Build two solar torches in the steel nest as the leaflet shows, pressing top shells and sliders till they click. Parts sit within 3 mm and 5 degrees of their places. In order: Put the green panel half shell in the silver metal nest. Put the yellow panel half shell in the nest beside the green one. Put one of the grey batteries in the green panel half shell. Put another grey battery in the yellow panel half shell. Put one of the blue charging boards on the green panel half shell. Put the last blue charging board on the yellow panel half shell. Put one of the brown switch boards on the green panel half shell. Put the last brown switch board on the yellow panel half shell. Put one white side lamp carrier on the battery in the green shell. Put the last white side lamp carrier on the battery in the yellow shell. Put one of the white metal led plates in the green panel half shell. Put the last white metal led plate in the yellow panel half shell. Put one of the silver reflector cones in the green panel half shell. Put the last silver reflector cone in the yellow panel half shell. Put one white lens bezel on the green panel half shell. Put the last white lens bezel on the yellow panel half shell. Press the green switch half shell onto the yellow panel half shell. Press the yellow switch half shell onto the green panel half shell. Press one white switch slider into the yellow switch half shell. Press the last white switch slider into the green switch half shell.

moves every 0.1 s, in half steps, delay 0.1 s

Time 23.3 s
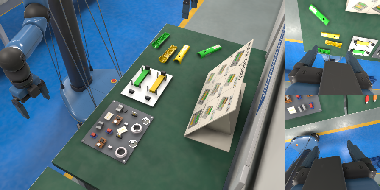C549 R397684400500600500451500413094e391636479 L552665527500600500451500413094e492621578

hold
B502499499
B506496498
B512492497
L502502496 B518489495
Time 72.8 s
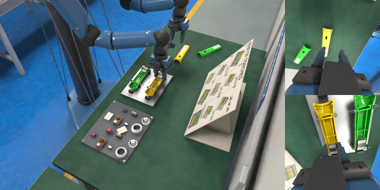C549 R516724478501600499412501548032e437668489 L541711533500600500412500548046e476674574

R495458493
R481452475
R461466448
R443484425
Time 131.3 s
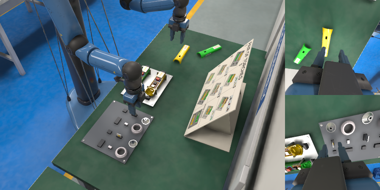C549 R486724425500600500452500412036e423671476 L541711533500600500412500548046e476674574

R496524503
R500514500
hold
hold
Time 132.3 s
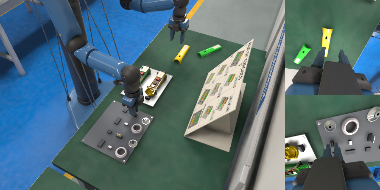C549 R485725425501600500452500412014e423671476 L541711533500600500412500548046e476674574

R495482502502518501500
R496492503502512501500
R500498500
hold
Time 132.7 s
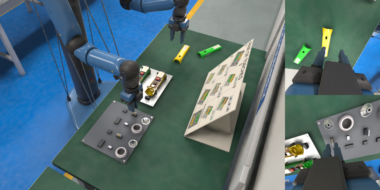C549 R484721426500600500444500417014e423671476 L541711533500600500412500548046e476674574

hold
R503516499500490500500
R503530499498482499500
R503532499498486499500
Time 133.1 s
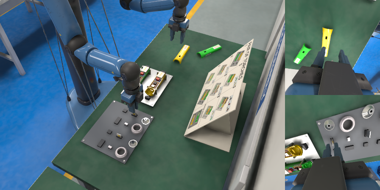C549 R485724426500600500448500414014e423671476 L541711533500600500412500548046e476674574

R500526500500494500500
R500514500
hold
hold
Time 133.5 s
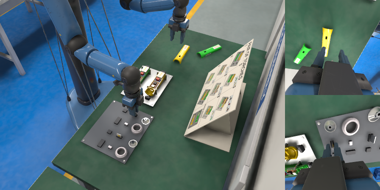C549 R485729425500600500452500412014e423671476 L541711533500600500412500548046e476674574

hold
R500500500500500500486
hold
hold
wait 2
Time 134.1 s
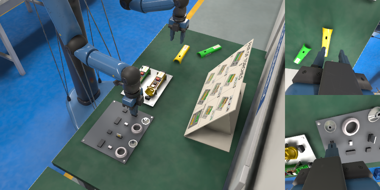C549 R485729425500600500452500412001e423671476 L541711533500600500412500548046e476674574

hold
R500488500
R500470500
R500454500
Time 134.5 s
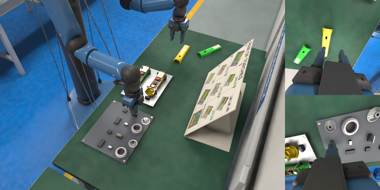C549 R485727425500600500452500412001e423671476 L541711533500600500412500548046e476674574

R499446502
R500446513
R503450535
R504466560
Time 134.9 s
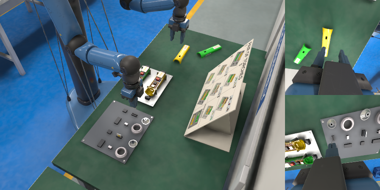C549 R485715428501600500452500412001e423671476 L541711533500600500412500548046e476674574

R506488583
R507504595
R506506597
R505506594
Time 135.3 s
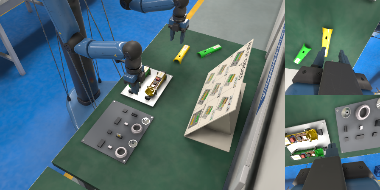C549 R487713446500600499452500412001e420673483 L541711533500600500412500548046e476674574

R507508590
R506506579502502501500
R504504560
R502502537
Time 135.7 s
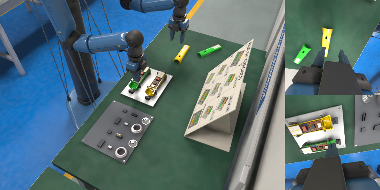C549 R488714465500600500451500413001e415675489 L541711533500600500412500548046e476674574

R502502514
hold
hold
hold
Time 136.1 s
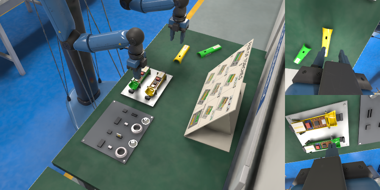C549 R489715468500600500451500413001e414675490 L541711533500600500412500548046e476674574

R492506503493500488500
R487512505486500473500
R486516506484498470500
R488516505485500472500
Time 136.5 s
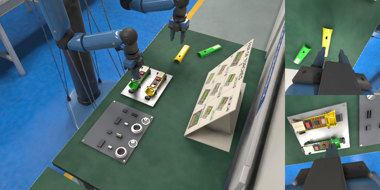C549 R487717468512599493451500413001e406676492 L541711533500600500412500548046e476674574

R495514502491500482500
R500512500
R502508501
R502504505
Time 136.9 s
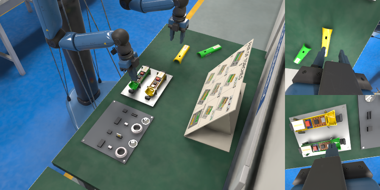C549 R486720469523597488452500412001e396675495 L541711533500600500412500548046e476674574

R495500506501500503500
R490500506503500508500
R495500502508500515500
R501502498514500522500
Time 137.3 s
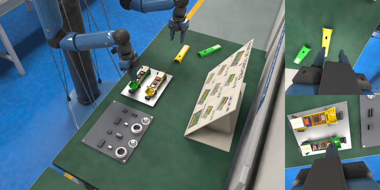C549 R485720470519598489452500412001e396675495 L541711533500600500412500548046e476674574

R504504497514500527500
R504504497513500524500
R502500496508500515500
R500498500
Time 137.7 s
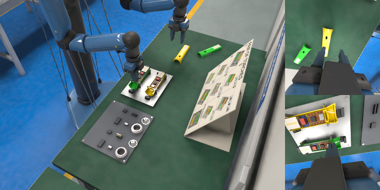C549 R486721469501600499452500412001e408675492 L541711533500600500412500548046e476674574

hold
hold
R501506498
R504514497
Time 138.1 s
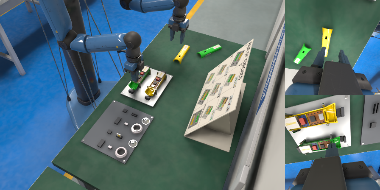C549 R486721469500600500452500412001e410675491 L541711533500600500412500548046e476674574

hold
hold
hold
hold
R500500500500500500513
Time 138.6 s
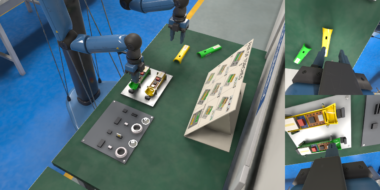C549 R486722469500600500452500412001e410675491 L541711533500600500412500548046e476674574

hold
hold
hold
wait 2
R499484497
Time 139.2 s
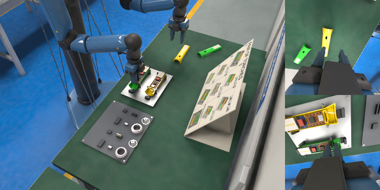C549 R486722469500600500452500412014e410675491 L541711533500600500412500548046e476674574

R498460490
R493454465500502500500
R487470431
R482488409500502500500
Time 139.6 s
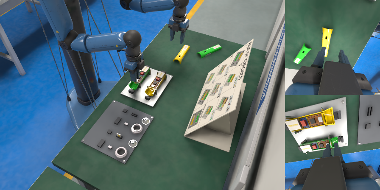C549 R485716465500600500451500413014e411675490 L541711533500600500412500548046e476674574

R481500397
R479506394
R480506395498502499500
R479506396
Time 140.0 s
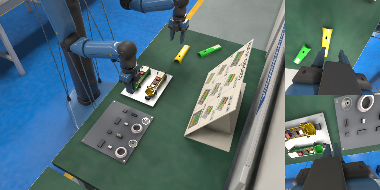C549 R481715444501600500451501413014e415674485 L541711533500600500412500548046e476674574

R480504395497502501500
R481504393
R480506395499502502500
R479506396500504500500
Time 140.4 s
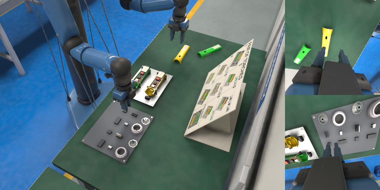C549 R476716418500600500449500414014e422671472 L541711533500600500412500548046e476674574

R481506397
R483512416
R491524446
R495524473
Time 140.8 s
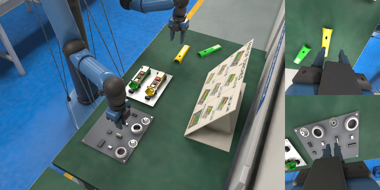C549 R472718399501600501448501415014e425667463 L541711533500600500412500548046e476674574

R497512492
R500502500
hold
hold
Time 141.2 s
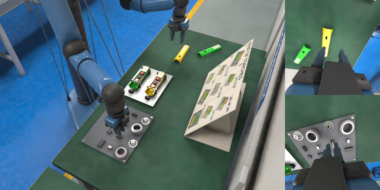C549 R472721396501600500448500415014e425666461 L541711533500600500412500548046e476674574

R493516505500496500500
R487532509500490500500
R488532507
R496524503
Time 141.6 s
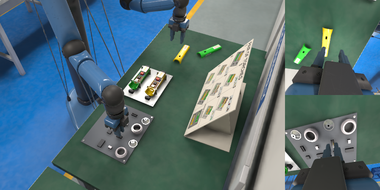C549 R470725397500600500451500413014e424667462 L541711533500600500412500548046e476674574

R500514500
hold
hold
hold
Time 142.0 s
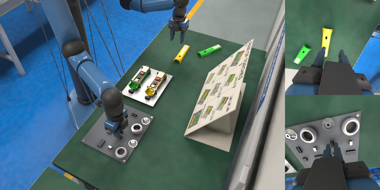C549 R470728397501600500452500413014e424667462 L541711533500600500412500548046e476674574

R499498502500500500486
hold
hold
hold
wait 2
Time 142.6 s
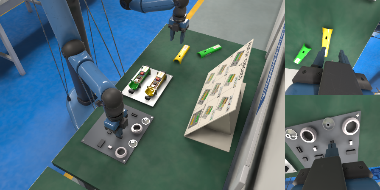C549 R470728397501600500452500412001e424667463 L541711533500600500412500548046e476674574

R500488500
R500468500
R500450500
R501440503
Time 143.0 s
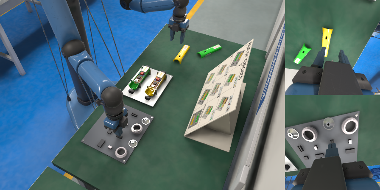C549 R470725397501600500452500412001e423667463 L541711533500600500412500548046e476674574

R512442517
R527454540
R540472564
R550492580
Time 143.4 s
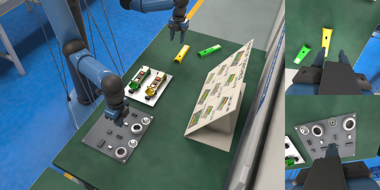C549 R473713401501600500452500412001e424668464 L541711533500600500412500548046e476674574

R555502587500498500500
R556504590
R555506587
R555506587
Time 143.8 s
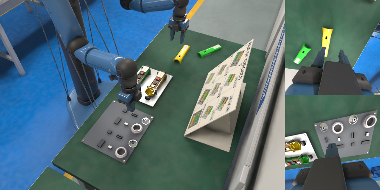C549 R485712420500600499452499412001e426670472 L541711533500600500412500548046e476674574

R555504587
R555504587
R555504587
R554502585
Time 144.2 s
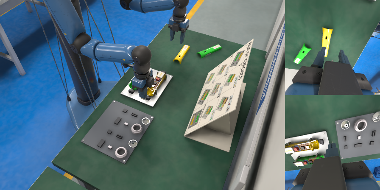C549 R497714439500600499452499412001e429670478 L541711533500600500412500548046e476674574

R547502572502498501500
R535504555
R523502536
hold
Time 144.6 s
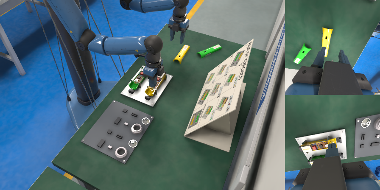C549 R508715456500600500453499412001e434669482 L541711533500600500412500548046e476674574

R501498503
hold
hold
R489506504507502512500
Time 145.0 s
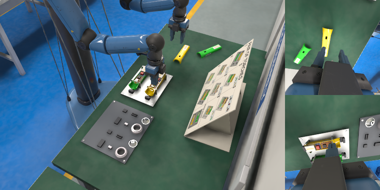C549 R509714457500600500453500412001e434669483 L541711533500600500412500548046e476674574

R481514506513502524500
R484518506515500528500
R491518505514500527500
R496514503509500518500
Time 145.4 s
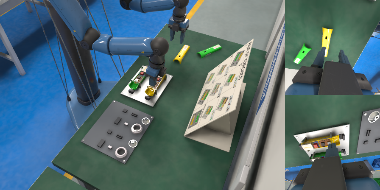C549 R506717458486599508452500412001e439667480 L541711533500600500412500548046e476674574

R497510501
R499504502501500503500
R501502503500500500500
R506500501497500496500
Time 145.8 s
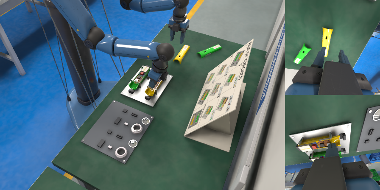C549 R505720459477597512452500412001e443664478 L541711533500600500412500548046e476674574

R508500497495500491500
R506502496492500485500
R500502500488500479500
R495502502486500473500
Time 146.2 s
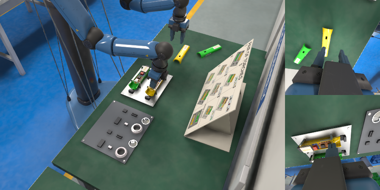C549 R507720458483598509452500412001e441666480 L541711533500600500412500548046e476674574

R495502502488500474500
R497502501492500485500
hold
R500500500
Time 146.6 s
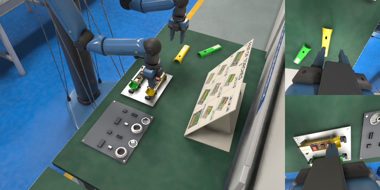C549 R506720459500600500452500412001e430671484 L541711533500600500412500548046e476674574

R500500500
hold
R500506500
R500512500
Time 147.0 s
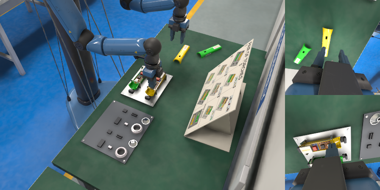C549 R506721459500600500452500412001e430671484 L541711533500600500412500548046e476674574

hold
R500502500
hold
hold
